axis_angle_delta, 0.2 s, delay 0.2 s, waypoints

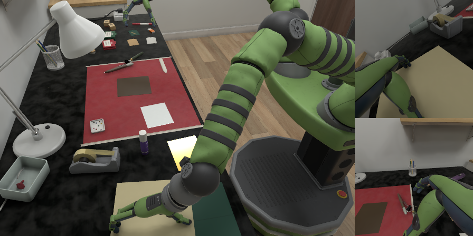R 679 -525 192, 19 46 -87, 93 -37 0, 118, tips 15 -28 141, 23 110 144, 6 110 144. L 773 381 -3, 1 -2 -100, -99 15 -1, 118, tips 15 49 127, 23 -134 129, 6 -136 128. Camera 788 730 661, -17 -74 -65, -97 23 0

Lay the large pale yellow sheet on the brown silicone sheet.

right position: 0.0 0.1 0.0; thumb: 0.0 0.0 0.0; index: 0.0 0.0 0.0; middle: 0.0 0.0 0.0
left position: -0.4 0.1 -0.8; rotation: 0.12 0.83 -0.54 0.6; thumb: 0.0 -1.8 1.1; index: 0.0 2.2 0.8; middle: 0.0 1.2 0.3
